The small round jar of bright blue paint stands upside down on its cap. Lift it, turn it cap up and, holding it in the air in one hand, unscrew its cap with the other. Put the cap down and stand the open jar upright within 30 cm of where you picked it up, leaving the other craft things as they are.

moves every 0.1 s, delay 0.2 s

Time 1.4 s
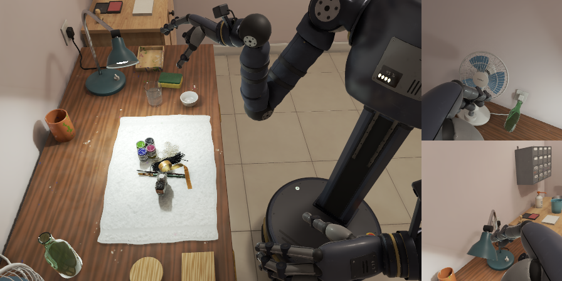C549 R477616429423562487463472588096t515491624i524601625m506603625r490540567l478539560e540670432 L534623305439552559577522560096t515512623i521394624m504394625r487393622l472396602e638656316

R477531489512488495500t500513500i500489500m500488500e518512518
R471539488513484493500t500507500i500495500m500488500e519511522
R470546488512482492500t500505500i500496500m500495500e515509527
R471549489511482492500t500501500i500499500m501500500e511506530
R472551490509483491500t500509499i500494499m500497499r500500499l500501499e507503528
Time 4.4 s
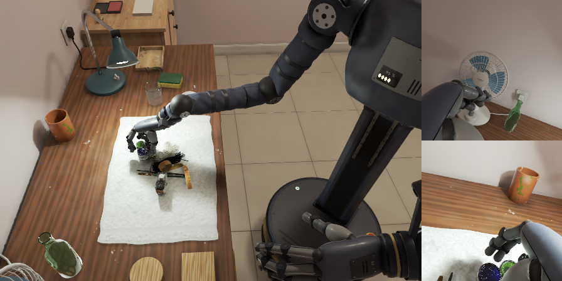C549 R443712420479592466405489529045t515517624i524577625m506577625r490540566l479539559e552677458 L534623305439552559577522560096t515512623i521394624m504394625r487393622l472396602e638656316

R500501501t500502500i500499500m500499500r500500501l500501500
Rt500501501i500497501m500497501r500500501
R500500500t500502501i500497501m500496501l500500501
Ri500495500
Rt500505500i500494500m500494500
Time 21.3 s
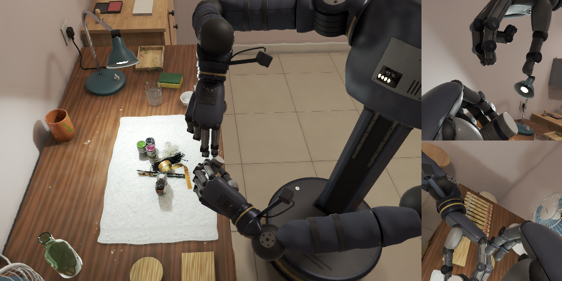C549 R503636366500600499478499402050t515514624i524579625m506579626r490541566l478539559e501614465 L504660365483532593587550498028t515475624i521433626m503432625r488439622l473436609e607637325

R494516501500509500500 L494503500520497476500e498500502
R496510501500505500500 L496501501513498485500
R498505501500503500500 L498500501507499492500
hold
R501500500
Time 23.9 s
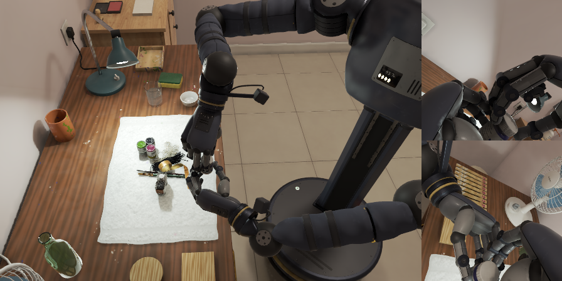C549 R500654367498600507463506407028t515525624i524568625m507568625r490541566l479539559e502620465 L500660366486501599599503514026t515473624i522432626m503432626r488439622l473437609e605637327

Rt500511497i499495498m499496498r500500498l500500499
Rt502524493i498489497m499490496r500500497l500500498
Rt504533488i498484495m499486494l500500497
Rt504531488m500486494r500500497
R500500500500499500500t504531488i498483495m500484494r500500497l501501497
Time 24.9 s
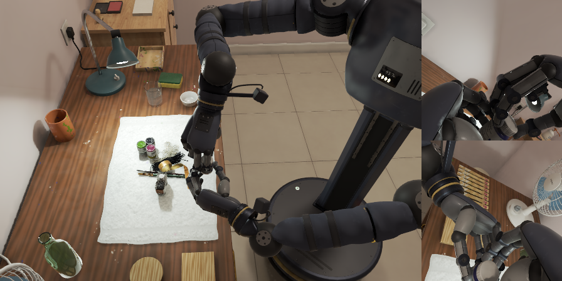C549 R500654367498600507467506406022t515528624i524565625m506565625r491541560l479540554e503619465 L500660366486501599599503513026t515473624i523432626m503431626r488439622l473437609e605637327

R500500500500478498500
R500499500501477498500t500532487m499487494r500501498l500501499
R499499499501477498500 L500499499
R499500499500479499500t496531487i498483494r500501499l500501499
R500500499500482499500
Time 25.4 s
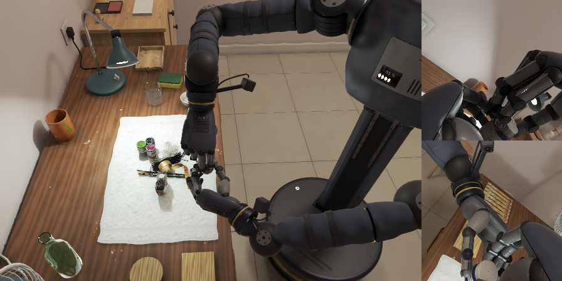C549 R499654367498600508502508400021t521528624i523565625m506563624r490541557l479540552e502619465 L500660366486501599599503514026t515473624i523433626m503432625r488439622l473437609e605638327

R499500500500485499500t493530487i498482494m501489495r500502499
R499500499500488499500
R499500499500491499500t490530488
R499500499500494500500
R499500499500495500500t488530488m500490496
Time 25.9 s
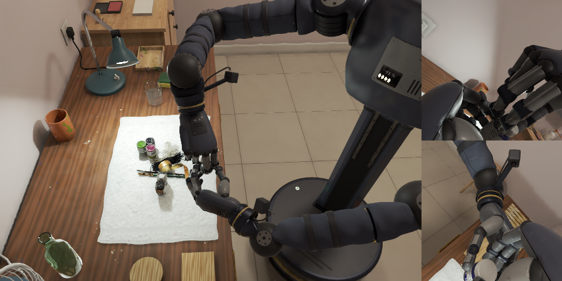C549 R499654366498600507533507406019t524529624i523566625m505562624r490543556l478541551e502620461 L500660365486501599599503514026t516474625i522434625m503433625r488439622l473437609e605637327

R499500499500495500500
R499500499500495500500t487530487
R499500499500495500500
R499500499500494500500t486530487
R499500499500494500500
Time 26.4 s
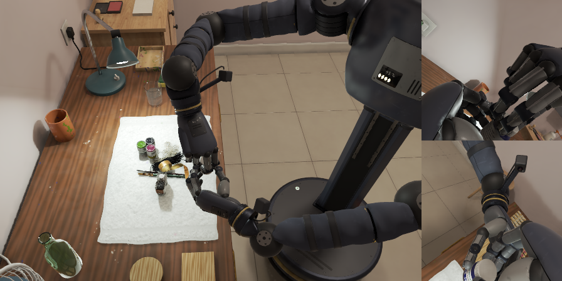C549 R499654366498600507541507409020t523529624i523566625m505561624r490543556l478541551e502621459 L499660365485501599599503515025t516474625i522433625m503434624r488439622l473437609e605637327

R499499499500495500500t484530487
R499499499500495500500
R499500499500494500500 Lt501466486i498520493m501508497
R498500499500494500500
R498500499500494500500
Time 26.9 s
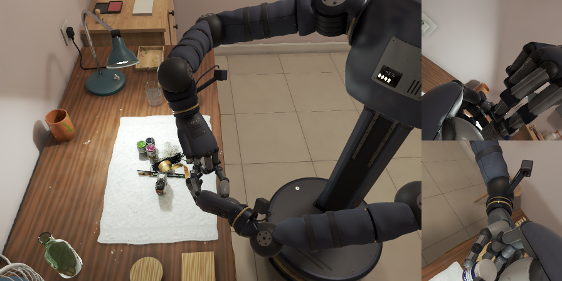C549 R498654366498600507549507413020t523529624i523566625m505562625r490543556l478541551e501621456 L499660365485501599599503515025t517474625i522433625m503434624r488439622l473437609e605638327

R499500499500494500500e499498496
R499500499500494500500
R499500499500493500500
R499500499500493500500
R499500499500493500500
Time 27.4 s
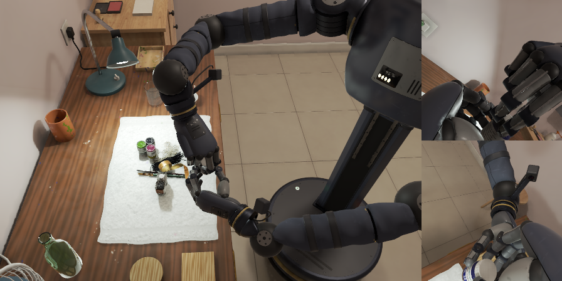C549 R498654366499600507557507418020t523529624i523566626m505562625r490543556l478541551e501621454 L499660365484501599599503516025t517474625i521433625m503435623r488439622l473437609e605638327

R499500499500493500500 Lt499466486m501507499
R500500499500493500500
R500500499500494500500
R499500499500495500500
R499500499
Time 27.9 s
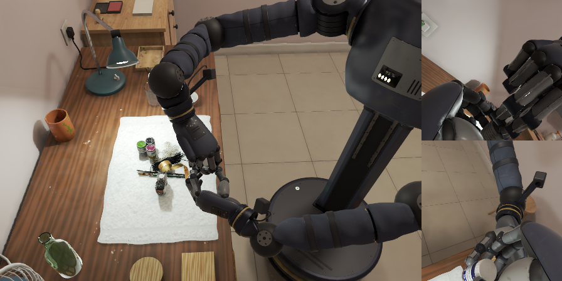C549 R498654365498600508566507425020t523529624i523566626m505562625r490543556l478541551e501621451 L499660365484501599599503516025t517474625i521433625m504434624r488439622l473437609e605638327

Rt493527488i498484494m501484492 Lt501469488i499523493m501512496
Rt500525490i497486495m500481491 Lt501471489i499525492m501515494r500501500
hold
R500499501500493500500t507525491i497489496
R502499503500485500500
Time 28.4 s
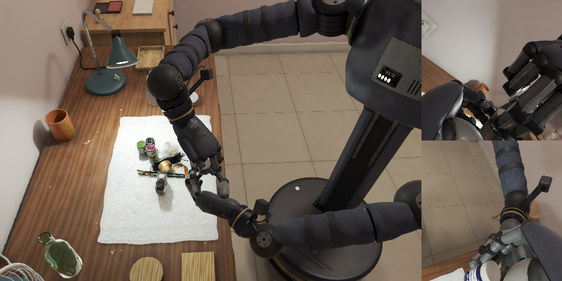C549 R499654365499600508569506428018t503532622i525562624m508568626r490543556l478541551e501621450 L499660365485501599599503515025t515470623i522430626m504430626r488439622l473437609e605637327

R502499503500481499500t510526491i497488496
R502499502500482499500
R501499501500489500500t510527490m498481491
hold
Rt510528490i497487496 Lt503469488i498522493m501513496
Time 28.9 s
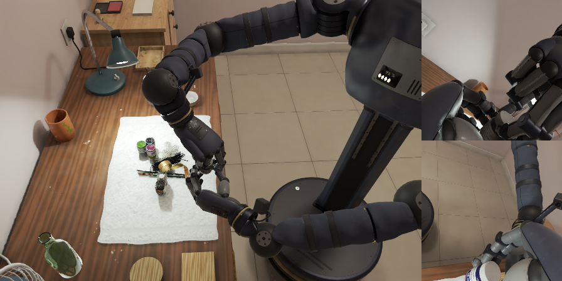C549 R500654367498600507585505448020t505530623i525563624m508567626r490543556l478541551e501622445 L500660365486501599599503514026t514472624i522432626m504431626r488440622l473437609e605637327

hold
R500500500501499500500t510526491i497488496m498484493 Lt503472490i498520494m500512496
R500500500501492499500t510522493i498489496m498486494 Lt502476492i499518495m500511496
R500499500500482498500t509519494i498491497m499488495 Lt502479493i499516495m500510496
R500499500500467498500t507517495i498491497e499489471 Lt502481495i499515496m501509497
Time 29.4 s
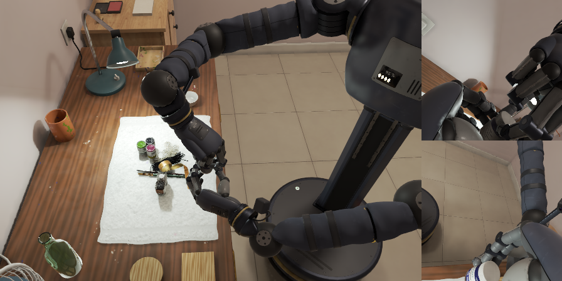C549 R500654367498600507587505451021t509529623i524563625m507567625r490543556l478541551e501621444 L500660366486501599599503514026t514472624i521432626m504431626r488440622l473437609e605637327

R500500500501455497500t504516496i498491498m500490496e499476465 Lt502482495i499513496
R499499500501457497500t501515496i498491498m499492497e499470466 Lt502483495m500507498
R499499500501466498500t499511497i499493498m500495498e501475475 Lm500506498
R499499501501481499500t499504499i500498499m500498499 Lt501484496i500512497
Rt500499500i500501500m501501500
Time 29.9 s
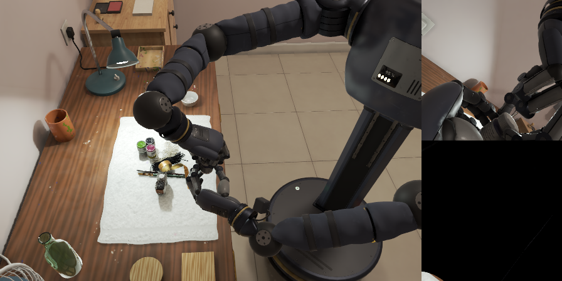C549 R499654367498600507599501511022t518528624i524565626m506565624r490543556l478541551e501613430 L500660365486501599599503514026t515474625i521433626m504433625r488440622l473437609e605637327

R499500501500499500500t500498500i500502500m500502500 Lm500505499
Rt500496500i500502500m500503500
Rt499495500i500503500m500504500 L501500499t501485496i499511497
Rt498489500i499508500m500509500r500498504l500500503
Rt498489500m500510500r500499504l500499503
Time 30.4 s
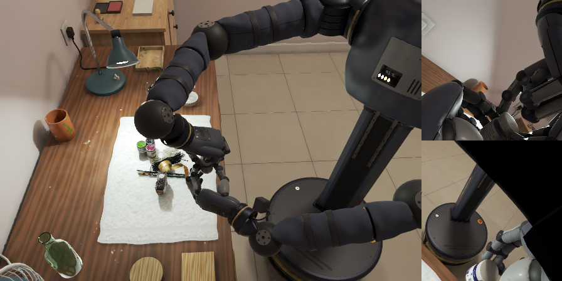C549 R499653367498600507596499529026t518527624i525568626m506568625r490543556l478541551e501610426 L500660366486501599599503514027t515474625i521433626m504432625r488440622l473437609e605637327

Rt497491500m500505500r500498507l501498506
Rt499499500m500500501
R501500500500502500500t500502500m500498500r500500503l500500503e499496503
R501500500500514501500t500503500r500500502l500500502e496490512
R501499499499528502500r500500502
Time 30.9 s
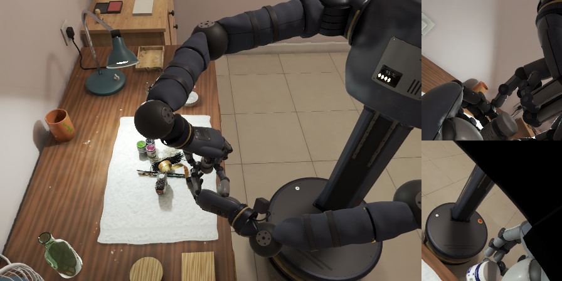C549 R499653367498600507596500528047t515515624i524576626m507577625r490541563l479539557e501610426 L500660366486501599599503514027t515474625i521433626m504432625r488440622l473437609e605637327

R501500500499541503500
R501500500499550504500r500500501l500500501
R500499500499554504500
R501499499498554504500
R501500499498553504500e503493548
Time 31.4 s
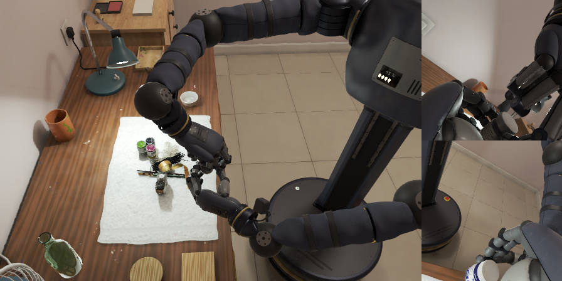C549 R499654367498600508595505470043t515517624i524576626m506576625r490541565l478539559e499609441 L500660366486501599599503514027t515474625i521433626m504432625r488440622l473437609e605637327

R501499500498552504500
R501499500498549504500
R501499500498546503500
R501499499498544503500
R501500499499543503500
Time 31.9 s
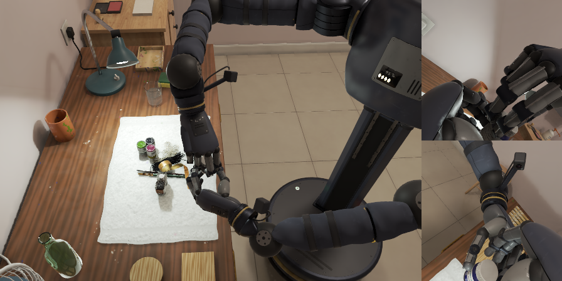C549 R500654367498600509527509404043t515517624i524576626m506576625r490541566l478539559e500606463 L500660366486501599599503514027t515474625i521433626m504432625r488440622l473437609e605637327

R501500499499543504500e500514493
R500500499499539503500e499520487
R499500500499534503500
R499500501500521502500m499500501
R500500500500508501500m499501501
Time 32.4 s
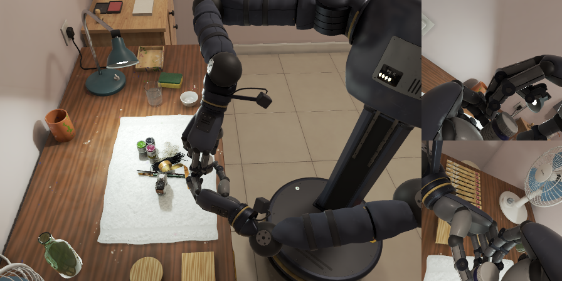C549 R500653366499600507449505414043t515517624i524576626m507575625r490541566l478539560e500609464 L500660366486501599599503513027t515474625i521432626m504432625r488440622l473437609e605637328

hold
Rt500503501i500496500m500497501
Rt500505500i500494499m500495500
Rt500505500i500494500m500495500
Rt500505500i500495500m500495500
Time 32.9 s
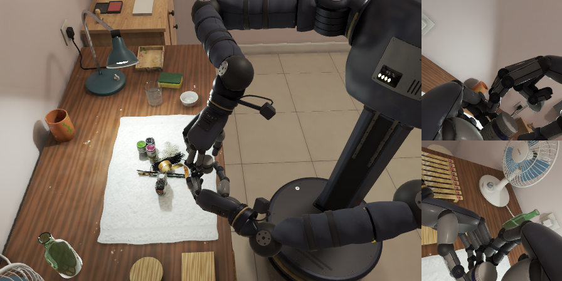C549 R500653366498600507434504425042t515518624i524575626m506575625r490541566l478539560e500611461 L500660366487501599599503513027t515474625i521433626m504432625r488440622l473437609e605637328

Rt500504500i500496500m500495500
Rt500504500i500495500m500495500
Rt500505500i500495500m500495500
Rt499500500i500495500m500495500
Rt500501500i500499500m500499500
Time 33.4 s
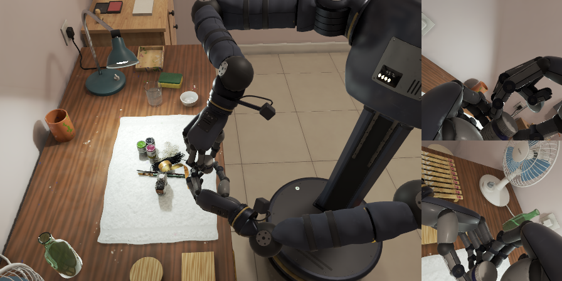C549 R500653366498600507434504425027t515525625i524567625m506567625r490541566l478539560e500611461 L500660366486501599599503514027t515474625i521433626m504432625r488440622l473437609e605637327

Rt500507498i499497499m500498499
Rt501514497i499495498m500497498r500500497l501500498
Rt501517496i499493498m500494498
R500500500500498500500m500494498r500500497l501500497
R500500500500487499500i499492498m499493498r500500497
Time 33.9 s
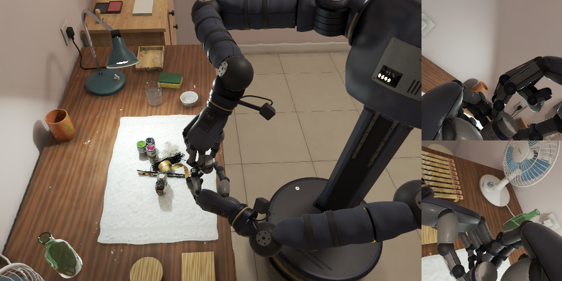C549 R500653366498600507434504425024t515526624i524565626m506565625r490541565l479539559e500611461 L500660366486501599599503514027t514474625i521433626m504432625r488440622l473437609e605637327

R500500500501474498500l500500498
R500500501501464497500r500500497l500500498e503494515
R500500501501458496500
R500499500500456496500r500501497l500501498
R500500499500455496500
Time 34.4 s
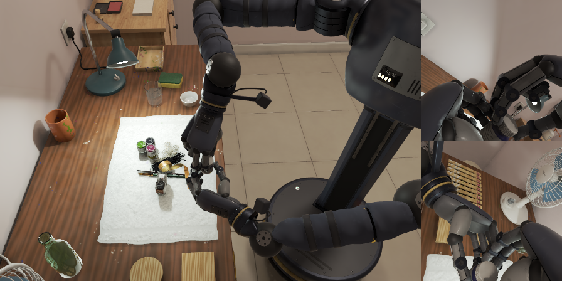C549 R500653366498600508464507407022t515527624i524565625m506564625r490540560l479540555e501609465 L500660366486501599599503514027t514474625i521433626m504432625r488440622l473437609e605637328

R500500499500454496500r499501498l500501498
R500500500501451496500
R500500500501449496500e495504465 Lt503485496
R500500500501447496500r500501499l500501499
R500499500501446496500e497499449
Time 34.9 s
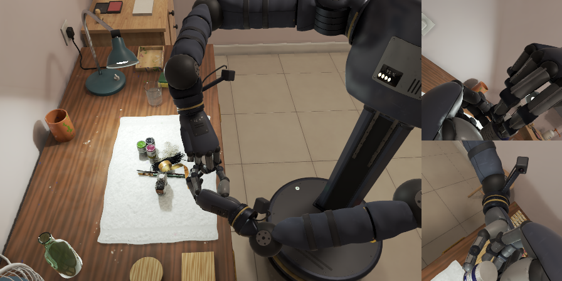C549 R500653367498600508549508413022t516527624i524565626m506564625r490541557l478541552e500611459 L500660366486501599599503514027t514474625i521433626m504432625r488440622l473437609e605637328

R500499500502445496500
R500499500502446497500e504495447
R501500500502454497500e505489457
R501500500502465498500t500511497i499494498m500495498e505484471
R500499501501481499500t500504499i500498499m500498499
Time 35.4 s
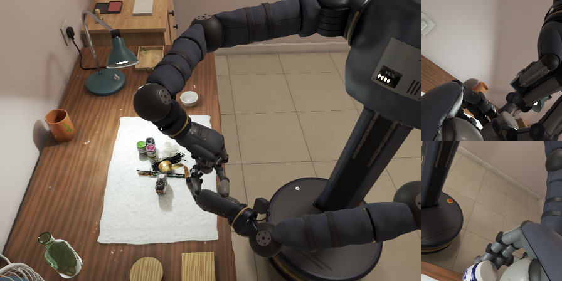C549 R500653366498600506600502496022t516527625i524565626m506564625r490542556l478542551e500611434 L500660365486501599599503514027t515474624i521433626m504432625r488440622l473437609e605637327

R499499501501494500500t500499500i500501500m500501500
Rt500498500i500502500m500502500
Rt500497500i500503500m500503500
Rt500496500i500504500m500504500
Rt500491500i500509500m500511500r500499502l500498503
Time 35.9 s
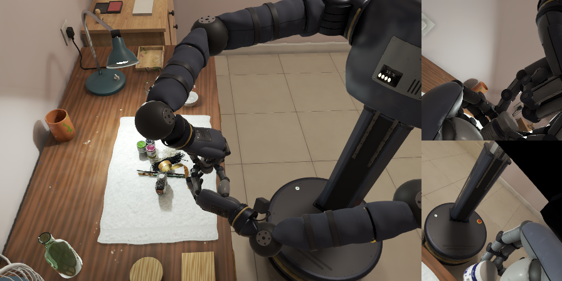C549 R500653366499600507596499528026t516526625i524567625m506566626r490542556l478542551e501607425 L500660366486501599599503514027t515474624i521433626m504432625r488440622l473437609e605637328

Rt499491500m500508500r500498506l500499503
Rt499491500i500504500m501505500r500500505l501498505
Rt499493500r500500503l501500503
R501500500500502500500t499498500r500500502l500500503
R501500500499513501500t500503500r500500502l500500502e496491511
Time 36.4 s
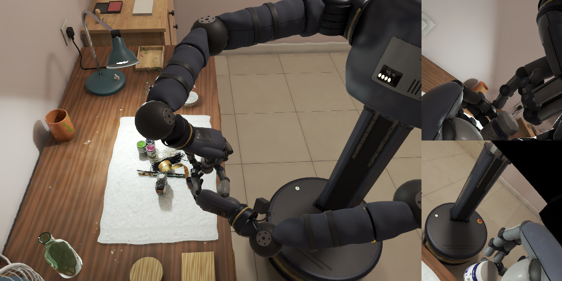C549 R500653366498600508596500528045t515516624i524576625m506576626r490541561l478540555e501607425 L500660366486501599599503514027t516474625i521433626m504433625r488440622l473437609e605637328

R500500500499527502500r500500502
R500499501499541503500r500500502
R500500501499550504500l501500501
R500500501499554504500t500501500r500500502 Lt500485496
R500499500498554504500r500499501l500499501
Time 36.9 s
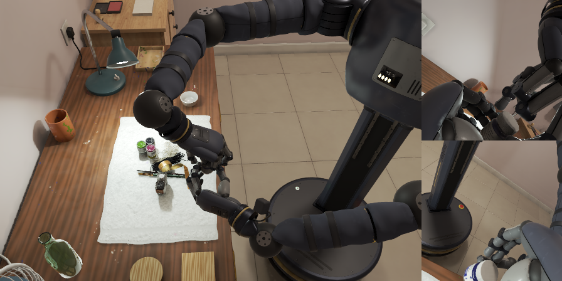C549 R500653366498600508599503490044t515517624i524576625m507576626r490541564l478540558e499605435 L500660365486501599599503514027t516474625i521433626m504433625r488440622l473437609e605637327

R501499500498553504500e503493547
R501499500498551504500
R501499500498547504500
R501499500498543503500
R501499499498542503500
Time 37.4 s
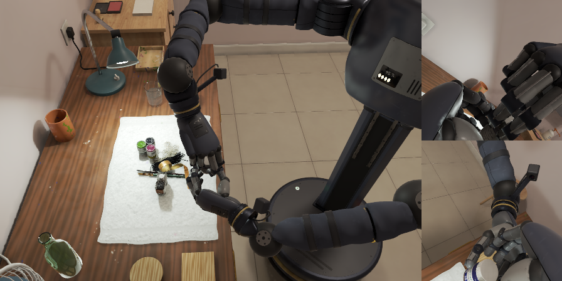C549 R499653367498600509544509411043t515518625i524576625m507576626r490540566l478539560e499603460 L500660366486501599599503514027t514474624i521433626m504433625r488440622l473437609e605637327

R501500499499542503500
R501500499499542503500
R500500500499539503500e498508490 Le501500500
R500500500499536503500
R499500500500525502500
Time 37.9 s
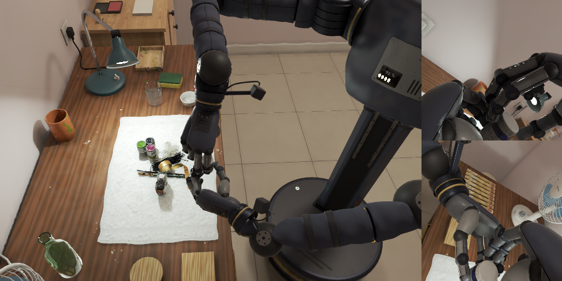C549 R500653366499600508466507406043t515518625i524576625m507576626r490540566l478539560e500602466 L500660366486501599599503514027t514474624i521433626m504433625r488440622l473437609e605637327

R499500500500511501500m499500500
hold
Rt500501500i499499500m499499500
Rt500505500i499495500m500495500 Lt502485496
Rt500505500i500495500
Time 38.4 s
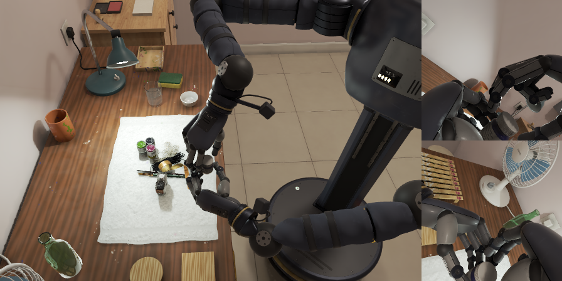C549 R500653366498600507434504425043t515518625i524576625m506575625r490540566l478539560e499604461 L500660366486501599599503513027t514474624i521433626m504433625r488440622l473437609e605637327

Rt500505500i500495500m500495500
Rt500505500i500495500m500495500
Rt500504500i500495500m500495500
Rt500505500i500495500m500495500
Rt500500499i500495500m500495500
